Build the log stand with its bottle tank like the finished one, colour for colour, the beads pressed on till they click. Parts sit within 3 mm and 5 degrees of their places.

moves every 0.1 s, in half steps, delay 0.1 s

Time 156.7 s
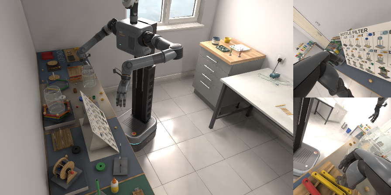C537 R375777695504600495560493420020t517528623i525566625m506565624r487540567e410692771 L470720529500600500516500599096t517513622i529394623m506393625r482393621e558651577

hold
hold
R500502500
R500506500
R500508500
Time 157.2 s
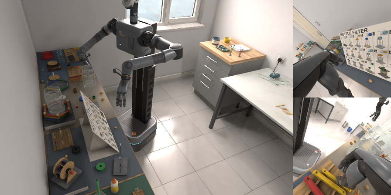C537 R375777696503600496560495420020t517528623i525566625m506565624r487540567e410691771 L470720529500600500516500599096t517513622i529394623m506393625r482393621e558651577

R500510500
R500510500
R500508500
R500508500
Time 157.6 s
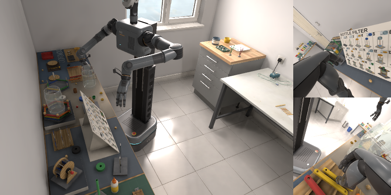C537 R375779696503600496560495420020t517529623i525566625m506565624r487540567e410692771 L469720529500600500516500599096t517513622i529394623m506393625r482393621e558651577

R500500500t499500500
hold
hold
R500500500
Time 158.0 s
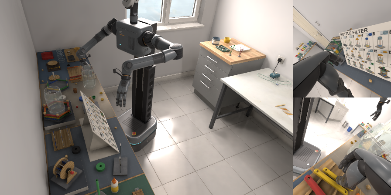C537 R375779696503600496560495420020t517529623i525566625m506565624r487540567e410692771 L469720529500600500516500599096t517513622i529394623m506393625r482393621e558651577

hold
hold
R503500495
R507500490
R509500489t501500501
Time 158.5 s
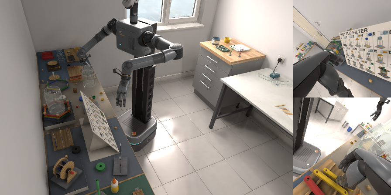C537 R375779695503600496560495420020t516529623i525566625m506565624r487540567e410692771 L469720529500600500516500599096t517513622i529394623m506393625r482393621e558651577

R510500488
R510502488
R508502488
R504502493
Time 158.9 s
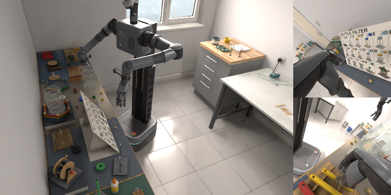C537 R377779692503600496560495420021t517528624i525566625m506565624r487540567e410693770 L470720529500600500516500599096t517513622i529394623m506393625r482393621e558651577

hold
Rt500501499
hold
Rt500502499i500499500
R500494504502500501500
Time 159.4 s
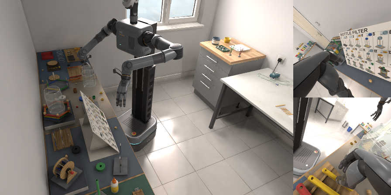C537 R377779692503600496560495420021t517528624i525566625m506565624r487540567e410693770 L470720529500600500516500599096t517513622i529394623m506393625r482393621e558651577

R498488511502500504500t500502500
R496490517504502505500t500501500
R496496521507504504500
R497498515t500499500
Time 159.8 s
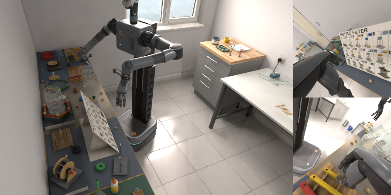C537 R377778694501600498559498420018t517530623i525565625m506565624r487540567e411691772 L469720529500600500516500599096t517513622i529394623m506393625r482393621e558651577

hold
hold
hold
R501502498
R501506498500498500500
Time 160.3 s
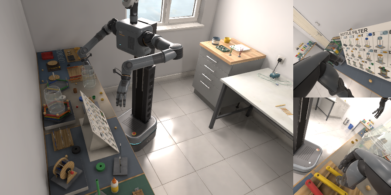C537 R377777696500600500558500419019t517529623i525565625m506565624r487540567e411690773 L469720529500600500516500599096t517513622i529394623m506393625r482393621e558651577

R501510498500496500500
R501510498
R500510500
R500510500
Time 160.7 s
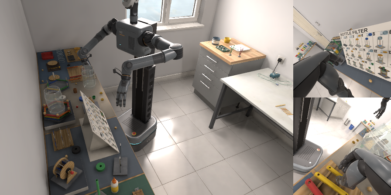C537 R377779696500600500560500420019t517529623i525565625m506565624r487540567e411691772 L469720529500600500516500599096t517513622i529394623m506393625r482393621e558651577

R500510500
R500512500
R500512500
R500510500
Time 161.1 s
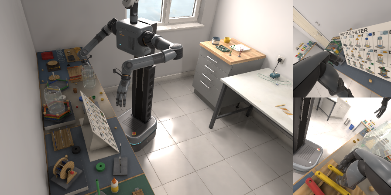C537 R377782696500600500560500420019t517529623i525565625m506565624r487540567e410692771 L470720529500600500516500599096t517513622i529394623m506393625r482393621e558651577

R500506500
hold
hold
Rt500504500i499495500m500495500
hold
